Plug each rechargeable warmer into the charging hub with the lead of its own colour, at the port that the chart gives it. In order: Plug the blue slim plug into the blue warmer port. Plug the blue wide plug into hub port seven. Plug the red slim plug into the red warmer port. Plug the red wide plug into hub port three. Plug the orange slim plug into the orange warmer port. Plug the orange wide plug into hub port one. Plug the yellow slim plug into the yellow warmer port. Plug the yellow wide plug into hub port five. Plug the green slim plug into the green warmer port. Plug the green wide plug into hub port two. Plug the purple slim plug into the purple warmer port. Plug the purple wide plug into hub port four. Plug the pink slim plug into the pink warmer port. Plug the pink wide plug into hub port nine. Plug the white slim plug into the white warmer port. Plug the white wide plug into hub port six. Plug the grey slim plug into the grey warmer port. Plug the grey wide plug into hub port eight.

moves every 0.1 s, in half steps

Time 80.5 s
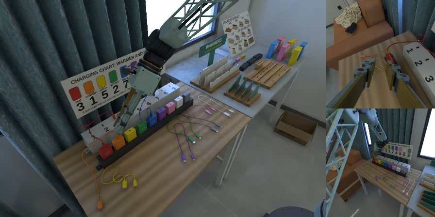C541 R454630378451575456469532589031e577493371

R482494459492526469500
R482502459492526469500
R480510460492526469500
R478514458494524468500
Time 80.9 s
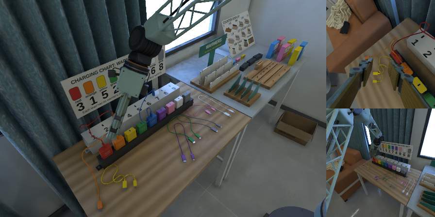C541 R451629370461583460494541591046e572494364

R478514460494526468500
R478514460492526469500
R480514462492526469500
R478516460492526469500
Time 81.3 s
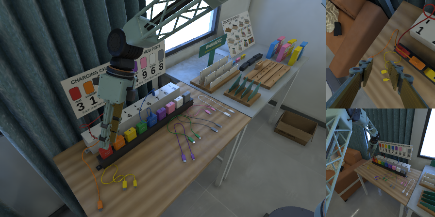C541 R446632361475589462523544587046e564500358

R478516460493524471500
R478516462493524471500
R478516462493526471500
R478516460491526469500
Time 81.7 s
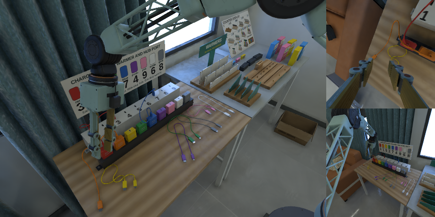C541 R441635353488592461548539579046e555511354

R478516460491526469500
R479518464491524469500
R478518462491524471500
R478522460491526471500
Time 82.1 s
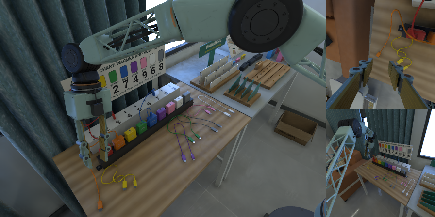C541 R437638345501591458569530566046e546527352

R480530462491526469500
R483542465489526470500
R488560468489526470500
R492568469489524470500
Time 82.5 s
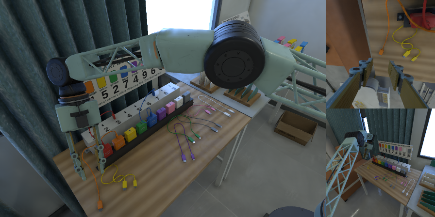C541 R434646338512588453585515550046e536549351

R493572471489522472500
R494566475490520476500
R498550482490516484500
R499532488491510490500
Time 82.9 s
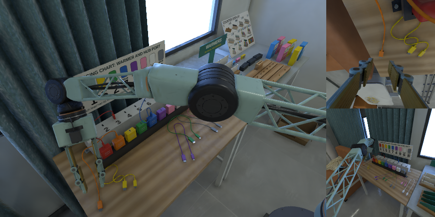C541 R432658333520583447593502537046e530573351

R501514496495506495500
R498506499
hold
hold
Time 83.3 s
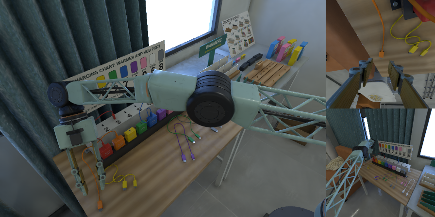C541 R432660332520581445594500535046e530578352

R501512496500498500482
R503526489
R505548480502498501500
R507558478505498503500
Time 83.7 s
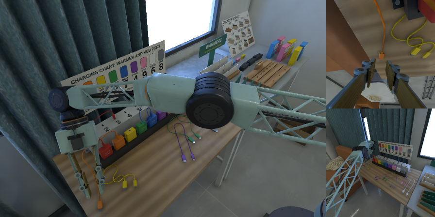C541 R433665330521581446593500536028e529578350

R506558482
R503548487504500501500
R502528493
R499514496
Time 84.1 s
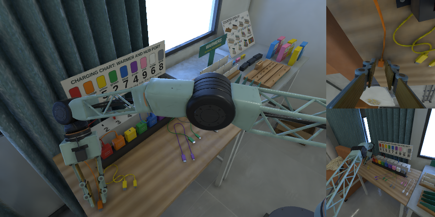C541 R434675327521582447593500536028e529577348

hold
hold
hold
hold
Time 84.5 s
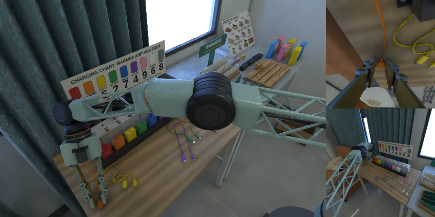C541 R434676327520583448593500536028e529577348

hold
R500500500500500500472
hold
hold
hold
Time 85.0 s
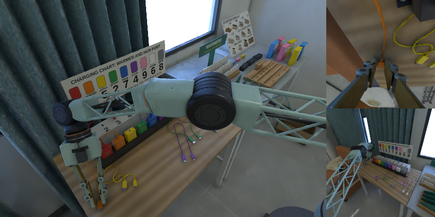C541 R434676327520583448593500536018e529577348

hold
hold
R500502500
R500504500
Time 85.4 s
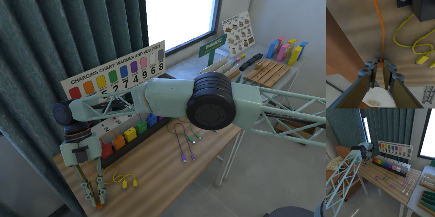C541 R434676327520583448593500536016e529577348

R500508500
R500512500
R500514500
hold
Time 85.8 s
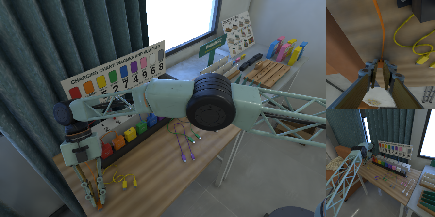C541 R434676327520582447593500536016e529578348

hold
R500506500503498503500
R502494500503496505500
R505474505505492511500
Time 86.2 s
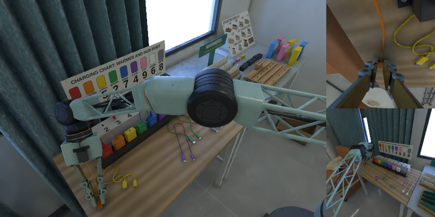C541 R434675327519583448593502537016e529574348

R508450515506486517500
R514428534510480522500
R519424545510478526500
R525422554511476528500
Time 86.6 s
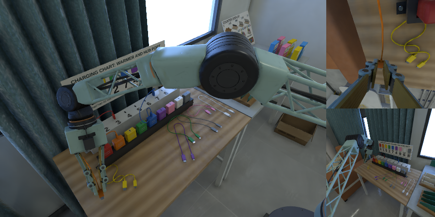C541 R437662334511588453585516551016e535551349

R529422561511474530500
R530422565511474530500
R530424563511474528500
R527424561511474528500
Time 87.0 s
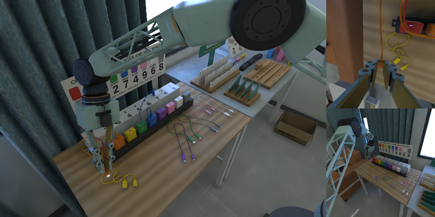C541 R443646347498592460569530566016e547524352

R527426561511472528500
R528424563511474528500
R530426563511474528500
R528432563510474526500
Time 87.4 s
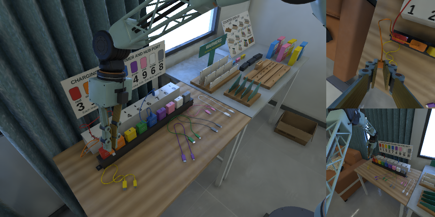C541 R448633358487592464550537578016e561504356

R523440562510474526500
R515452562509474527500
R508460560509474529500
R504472559509476529500
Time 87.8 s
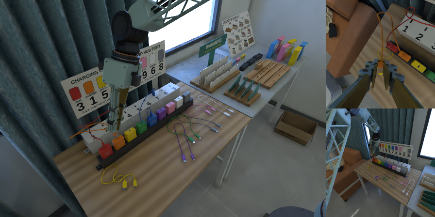C541 R452622372473590466523540589016e571493360

R504476559509476529500
R500478560508476531500
R500478560508474531500
R500478560508474531500
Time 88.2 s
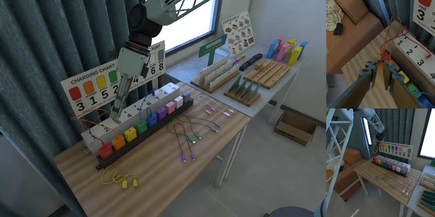C541 R452617384461585465498537593016e578489367

R500480560508476531500
R497484556508476531500
R490488552508474531500
R473500541508474531500
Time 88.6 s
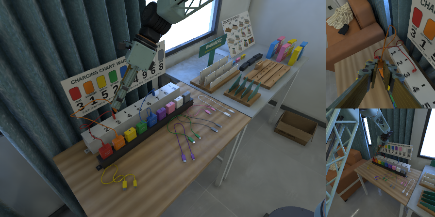C541 R451614395450578462473528592016e582490375

R456512529508474531500
R436526517508476533500
R427534512506476534500
R421538507506476534500
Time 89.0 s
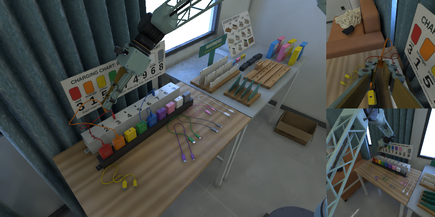C541 R440618399444571456454518587016e575501382

R421542505506478534500
R422550502506480534500
R426560501505482530500
R434574499502488524500
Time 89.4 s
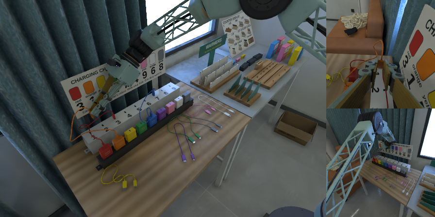C541 R423630399440561448436502577016e565520389

R446582497500492518500
R460582497501496512500
R475574498500500508500
R487556499
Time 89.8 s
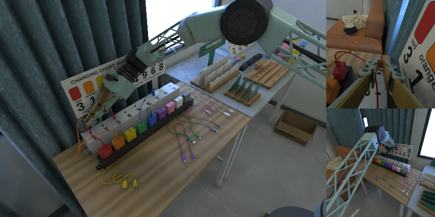C541 R416646399438557446433497574016e557538392

R496540499
R500522500
hold
R500506500
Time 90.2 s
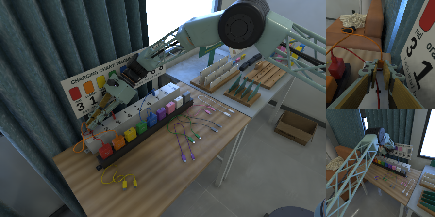C541 R415650399437556447434497575016e556541393

hold
hold
hold
hold
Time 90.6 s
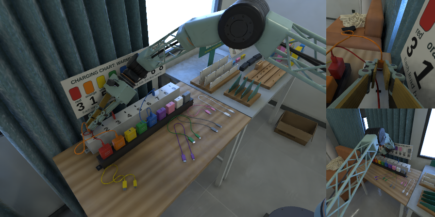C541 R415650399437556447434497575016e556541393

R500490500
R500478500
R502458500
R504442499
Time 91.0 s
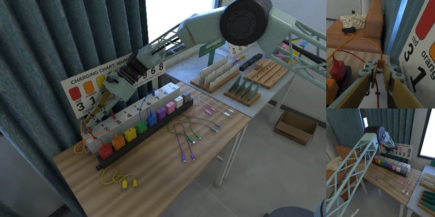C541 R415644399436556447434497575016e557539392

R509430496
R519432495502498500500
R533448492
R547472491
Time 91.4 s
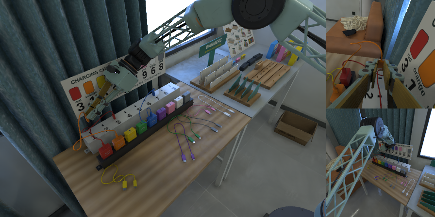C541 R420632398436556448435495575016e561527390

R547506489
R541534490
R523560494
R508570498
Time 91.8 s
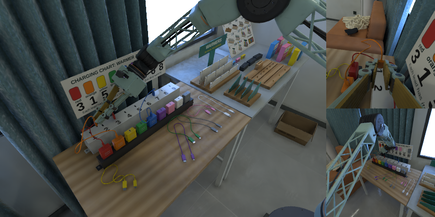C541 R428639397436556447434496575016e564523390

R486566503
R472552505
R463532507
R457516508
